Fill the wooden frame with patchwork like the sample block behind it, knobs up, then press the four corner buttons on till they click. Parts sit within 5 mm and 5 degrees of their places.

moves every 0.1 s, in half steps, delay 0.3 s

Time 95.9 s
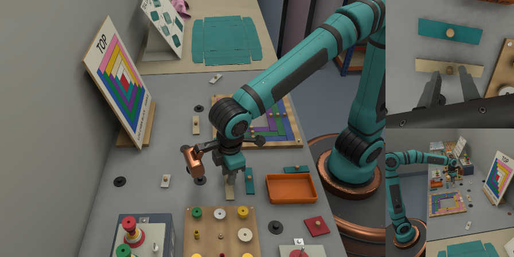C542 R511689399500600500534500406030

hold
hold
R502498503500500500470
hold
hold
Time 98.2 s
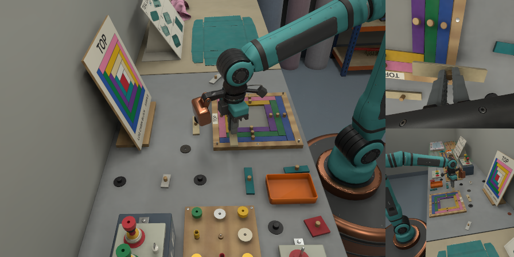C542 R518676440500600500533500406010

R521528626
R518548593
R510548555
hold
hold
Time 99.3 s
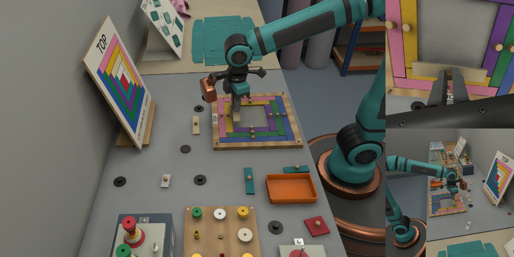C542 R524683474500600500532500405010

hold
hold
hold
R500500500500500500520
hold
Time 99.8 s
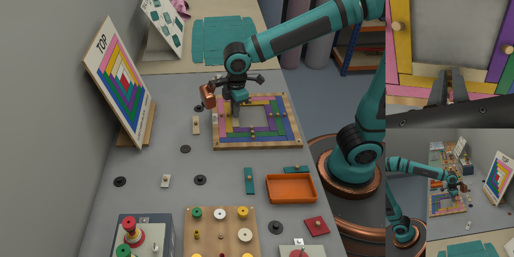C542 R523690474500600500532500405010

hold
hold
hold
R502498499
hold
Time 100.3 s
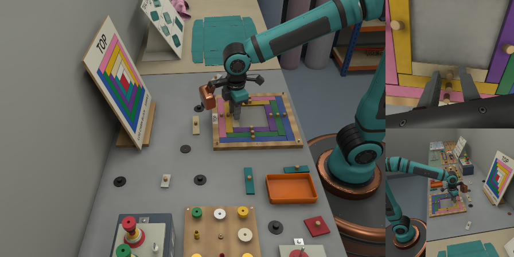C542 R523691474500600500532500405030

hold
R499468498
R489442497500504500500
R457432491501518502500
R422442485501532502500
R390464479500542500500
R374482475500548500500
R370492472500550500500
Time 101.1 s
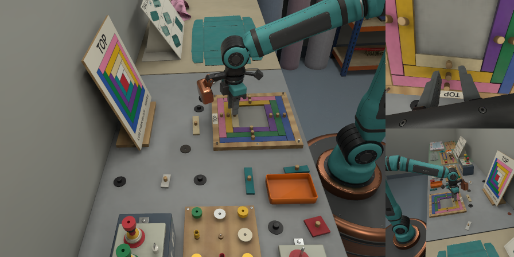C542 R520683473500600500528500404030

R373500473500550500500
R394518477500542500500
R418534482500530500500
R451534490501518502500
hold
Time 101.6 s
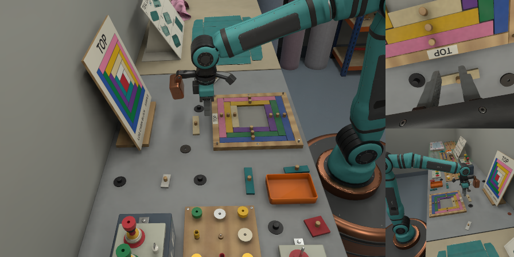C542 R495680468500600500496500400030

hold
hold
hold
R500512500
R502524499
R502534499
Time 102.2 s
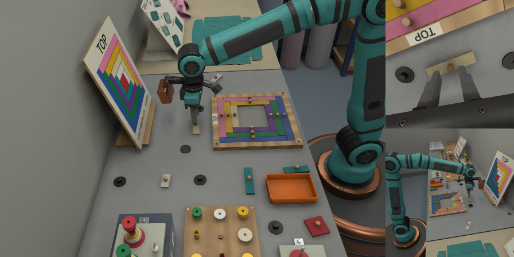C542 R487685467500600501486501401030

R502534499
R502526499
R502516499
R503508501
R503502501
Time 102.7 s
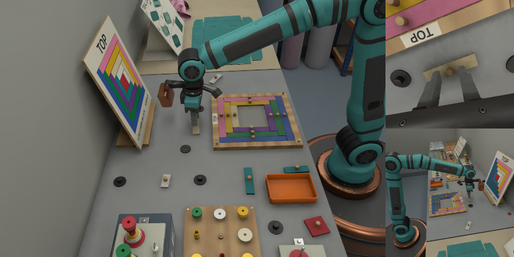C542 R487690466500600501486501401030

hold
R501498502498500501470
hold
hold
hold
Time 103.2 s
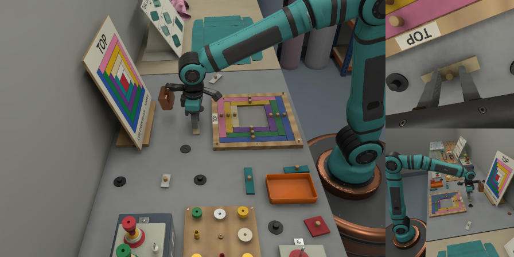C542 R487692466500600501486501401030

R502498499
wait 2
R503466501
R507434503500496500500
R521410508500484500500
R539410513500470500500
R554436518500458500500
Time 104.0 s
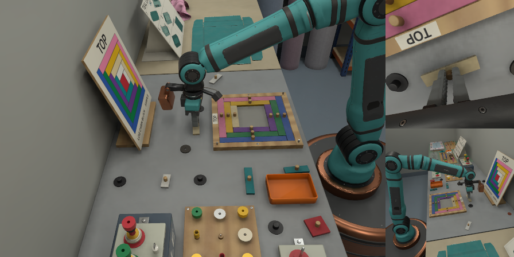C542 R487692466500600500486500401010

R560462521500450500500
R564484524500446500500
R564494524502446499500
R567496524502446499500
R567498524502446499500
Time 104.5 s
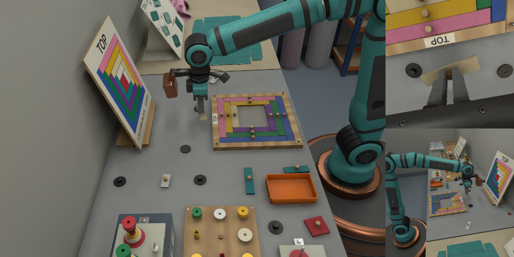C542 R494678469499600500505500400010

R567498524499446498500
R567498524499446498500
R566498523499446498500
R566498523500446500500
R567498524500446500500
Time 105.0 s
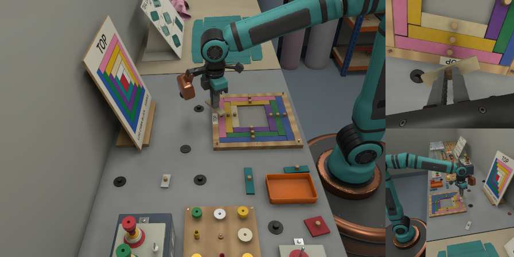C542 R506677473500600500541501409010

R565498525500446500500
R567498524500446500500
R564498524500446500500
R567498524500446500500
R567496524500446500500
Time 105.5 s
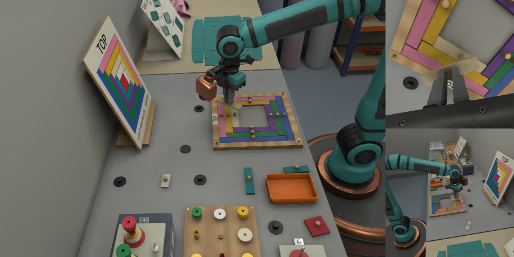C542 R519677478500600500571500430010

R567498524502446499500
R564502524502448499500
R555522520502456499500
R542540514500466500500
R527540509500478500500
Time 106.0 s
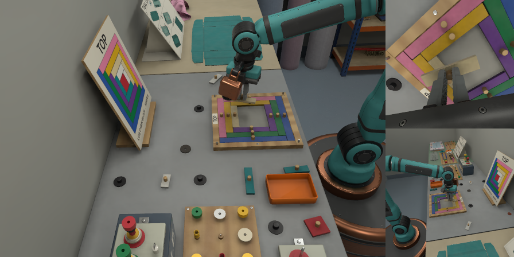C542 R532677483500600500592500460010

hold
hold
hold
hold
R502520499
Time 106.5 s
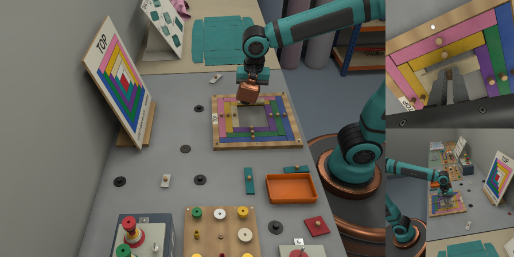C542 R539683485500600500598500482010

R502540499
R501546502
R501536506
hold
hold
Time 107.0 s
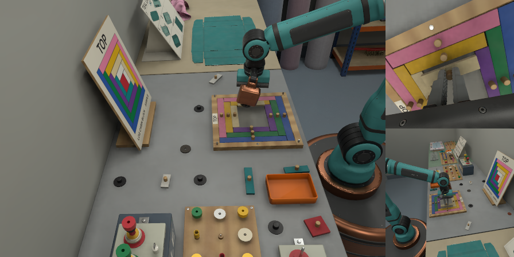C542 R539687486500600500598500483010

hold
hold
hold
R503500501500500500520
hold
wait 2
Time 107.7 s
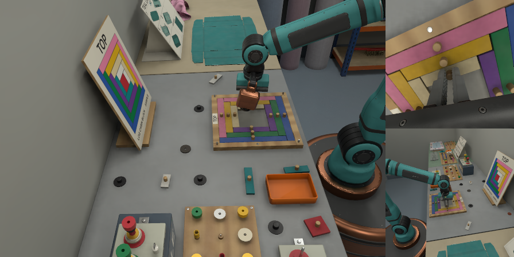C542 R539690486500600500598500482010

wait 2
R501468497
R499442491500504500500
R496422463500514500500
R492426430500526500500
R488448397500536500500
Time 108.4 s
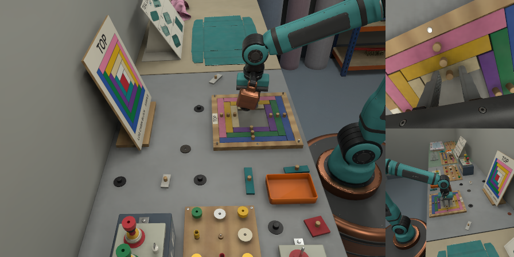C542 R539689486500600500598500482030

R485470377500544500500
R484488369500548500500
R484496364498550501500
R484498364498550501500
R483498362498550501500
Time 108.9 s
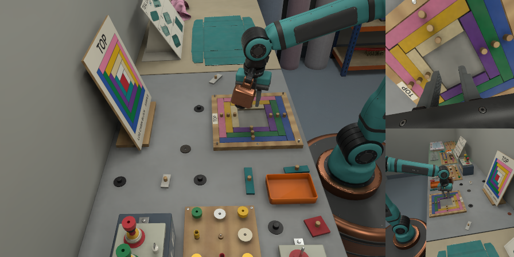C542 R537678471500600501593500463030

R483498362498550501500
R483500362498550501500
R483500362498550501500
R484500364498550501500
R483500362498550501500
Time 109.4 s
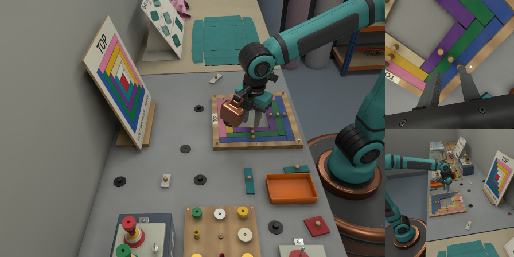C542 R533678444500600501576501434030

R484500364498550501500
R483504362497550499500
R484512369497548499500
R488532394497538499500
R492550427500526500500
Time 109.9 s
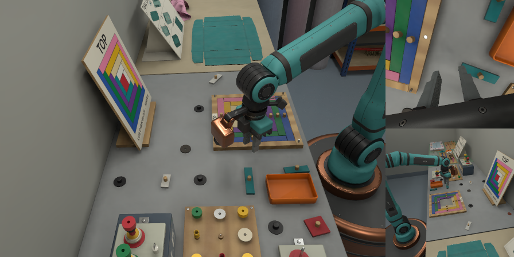C542 R529678418500600501549501413030

R497544462
R499528484
R501510494498502501500
hold
R501498502
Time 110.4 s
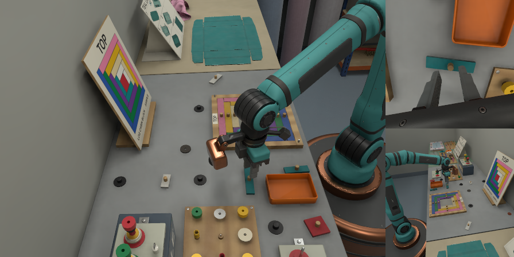C542 R527685401500600501530501405030

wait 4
R502496503
hold
hold
R502510503
R500524504
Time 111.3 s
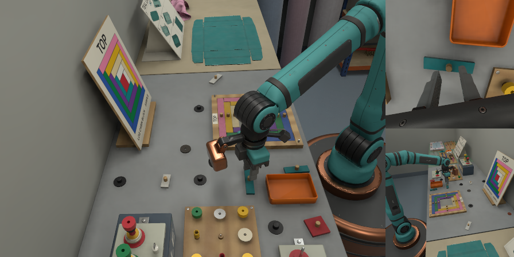C542 R527685400500600500530500404030

R500534504
R500534504
R502526503
R504516502
hold
hold
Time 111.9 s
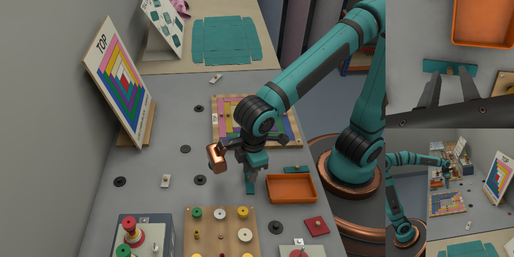C542 R527690401500600500530500404030

hold
R501498502500500500470
hold
hold
hold
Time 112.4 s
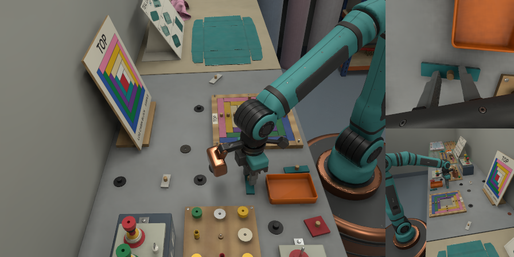C542 R527692401500600500530500404030

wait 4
R502466503
R504436510
R513410537
R523406568
R534428604
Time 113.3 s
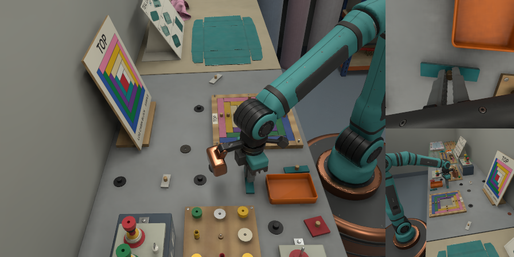C542 R527691401500600500530500404010

R539454627500498500500
R543480641
R546494646
R548498649
R548498649502498499500
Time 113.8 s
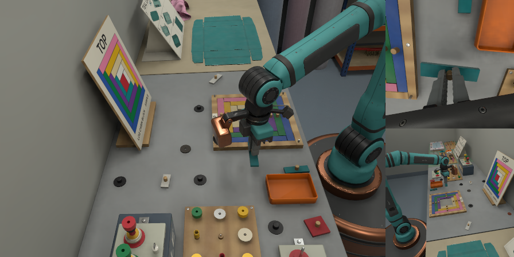C542 R532677417500600500530500405010

R548498649
R547498647503496501500
R547500647
R546506643
R538526618
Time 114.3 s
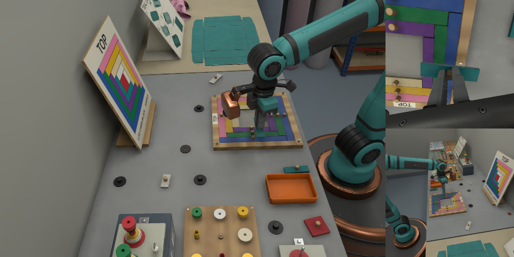C542 R541676445500600499531499405010

R528546586
R516546549
hold
R505510508
hold
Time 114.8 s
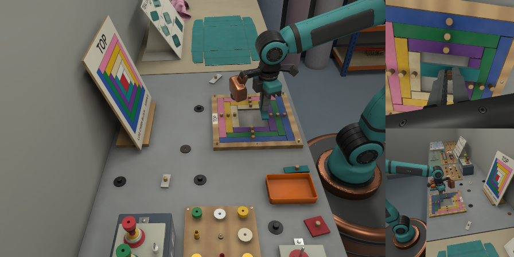C542 R548680469500600500532500405010

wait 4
R502500499
hold
hold
R502522499
R502540499
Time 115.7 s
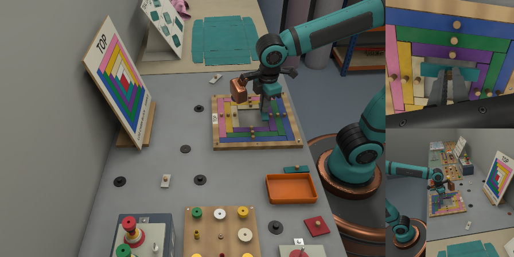C542 R549683470500600501532501405010

R503546498
R506536499
hold
hold
R504500500
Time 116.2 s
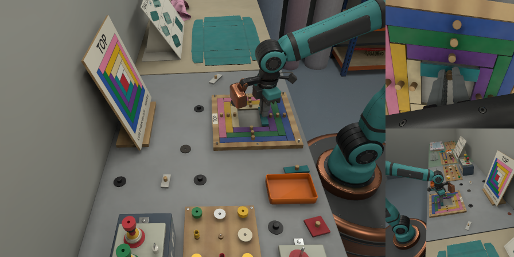C542 R549689470500600501532501405010

hold
hold
R503500501499500498520
hold
hold
R502498499500500500500
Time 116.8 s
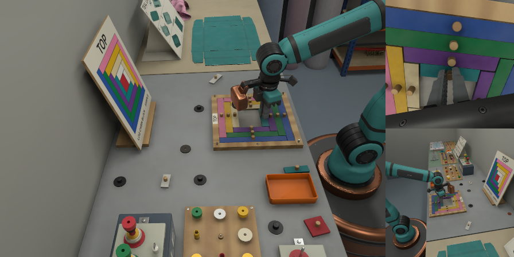C542 R549690470500600501532501405014

hold
hold
hold
R502470499
R503444493500496500500
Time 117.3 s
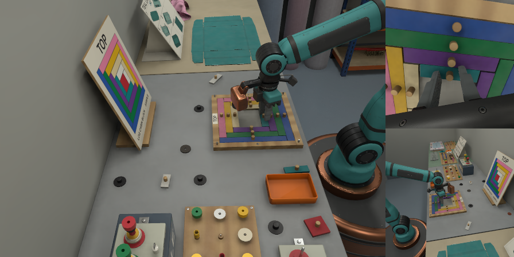C542 R549690470500600500532500405030

R510428470500484500500
R516434446500470500500
R521456424500460500500
R523476413500454500500
R525492407500452500500
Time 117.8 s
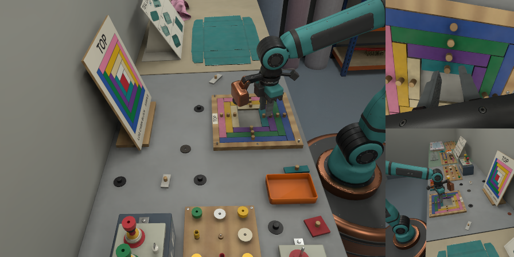C542 R550683468500600500536500407030

R525498407498450501500
R526498406497450499500
R526498406497450499500
R526500406499450498500
R526500406500450500500
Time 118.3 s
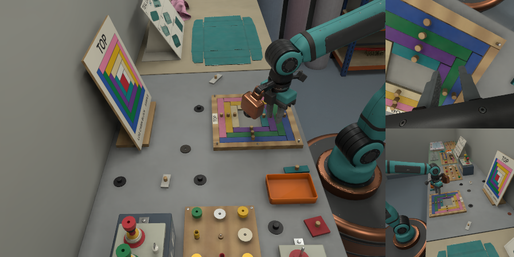C542 R554679451500600501563501422030

R526500406500450500500
R525500404497450499500
R524500405497450499500
R524500405497450499500
R525500407499450498500
